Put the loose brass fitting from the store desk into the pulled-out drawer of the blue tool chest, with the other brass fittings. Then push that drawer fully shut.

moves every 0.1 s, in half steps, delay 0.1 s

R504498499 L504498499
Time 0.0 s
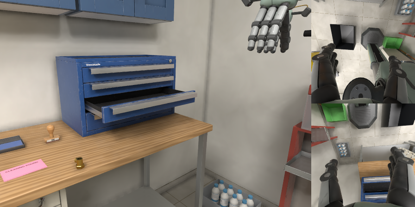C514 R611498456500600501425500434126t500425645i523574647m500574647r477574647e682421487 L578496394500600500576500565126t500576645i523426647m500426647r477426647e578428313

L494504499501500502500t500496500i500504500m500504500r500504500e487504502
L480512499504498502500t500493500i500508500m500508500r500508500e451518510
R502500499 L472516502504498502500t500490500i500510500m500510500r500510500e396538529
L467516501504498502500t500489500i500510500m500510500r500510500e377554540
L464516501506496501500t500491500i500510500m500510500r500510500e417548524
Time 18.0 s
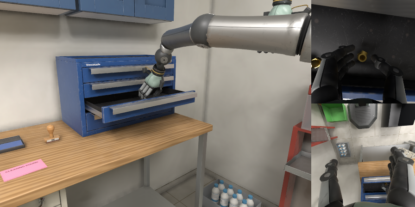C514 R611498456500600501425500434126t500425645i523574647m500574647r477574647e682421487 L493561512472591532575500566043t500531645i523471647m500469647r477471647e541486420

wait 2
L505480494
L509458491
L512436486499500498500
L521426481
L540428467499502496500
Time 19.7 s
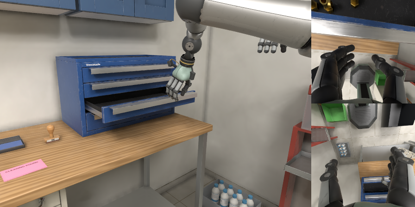C514 R611498456500600501425500434126t500425645i523574647m500574647r477574647e682421487 L527551485483593531576492565043t500531645i523471647m500470647r477471647e527472391

L501534504
L500516500
L503504498
L503498498
hold
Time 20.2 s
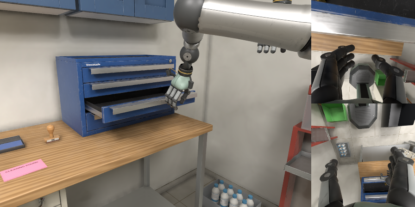C514 R611498456500600501425500434126t500425645i523574647m500574647r477574647e682421487 L526559486484594530576492565043t500531645i523471647m500470647r477471647e526476392

hold
hold
L503498500
L501498502
hold
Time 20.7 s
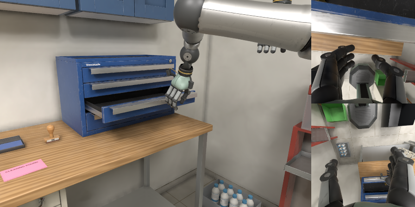C514 R611498456500600501425500434126t500425645i523574647m500574647r477574647e682421487 L526560486484594530576491565043t500531645i523471647m500470647r477471647e526477392

hold
hold
L494498509
L485498520
L478498528507500503500
L473500534515500507500
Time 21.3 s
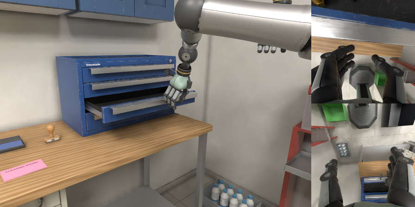C514 R611498456500600501425500434126t500425645i523574647m500574647r477574647e682421487 L524560488484594530576491565043t500531645i523471647m500470647r477471647e527477394

L459500546522500511500
L447500557526500513500
L440502564530500515500i500499500
L440502567533500519500
L445502561533500519500
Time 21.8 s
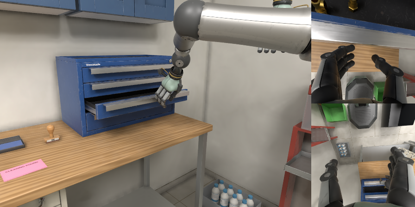C514 R611498456500600501425500434126t500425645i523574647m500574647r477574647e682421487 L513561502476584548577486563043t500531645i523472646m500470647r477471647e526482394

L450500555530500515500
L454500549521500509500i500498501
L457498547
L467498540i500497501
L476498532
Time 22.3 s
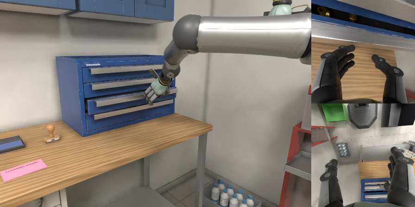C514 R611498456500600501425500434126t500425645i523574647m500574647r477574647e682421487 L499561517468570564578481559043t500531645i523472646m500470647r477471647e527490398

L483498522i500496501
L491498511
Li500500499
Li500501500
L501498502
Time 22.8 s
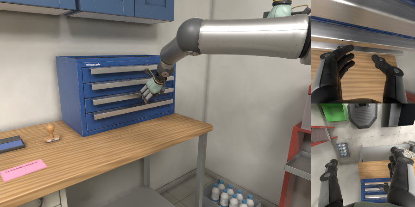C514 R611498456500600501425500434126t500425645i523574647m500574647r477574647e682421487 L494561522468570564578481559043t500531645i523470647m500470647r477471647e529491403

hold
hold
L514494488
L528490473i500501500
L541484454
L550480443
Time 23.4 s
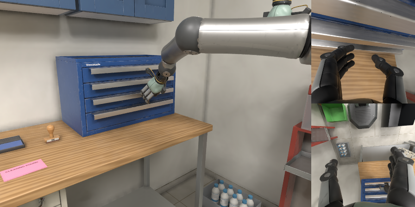C514 R611498457500600500425500434126t500425645i523574647m500574647r477574647e682421487 L496560520468569564578481559043t500531645i523470647m500470647r477471647e528490400

L552478442
L550480445
L542484456e491482467
L533488467
L519494482
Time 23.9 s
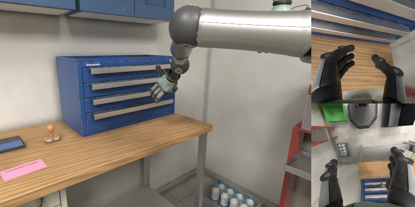C514 R611498456500600501425500434126t500425645i523574647m500574647r477574647e682421487 L508555506468569565578481559043t500531645i523471647m500470647r477471647e523485386

hold
hold
hold
hold
hold
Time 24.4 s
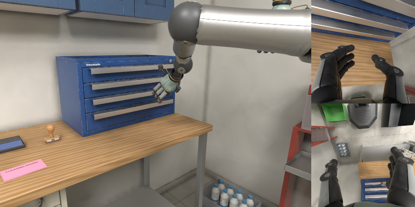C514 R611498456500600501425500434126t500425645i523574647m500574647r477574647e682421487 L510555504468569565578481559043t500531645i523471647m500470647r477471647e523484384

hold
hold
hold
hold
hold
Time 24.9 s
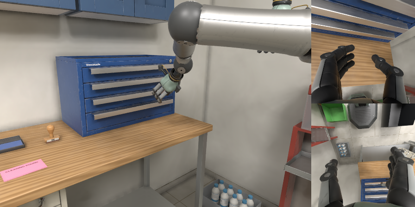C514 R611498456500600501425500434126t500425645i523574647m500574647r477574647e682421487 L510555504468569565578481559043t500531645i523471647m500470647r477471647e523484384

done
